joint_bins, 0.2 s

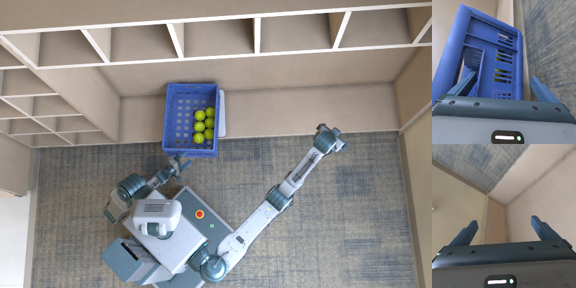R joints 76 0 67 0 -112 0, 815 -238 868, 51 0 -86, 0 100 0, 110. L joints -27 13 81 -2 21 118, 382 335 203, 96 -6 -28, -28 -24 -93, 110. Torso joints 356. Camera 204 -339 2698, 13 23 -96, 69 -72 -8

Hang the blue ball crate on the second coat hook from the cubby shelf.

128 128 128 128 128 128 255 133 121 125 176 123 73 255 128
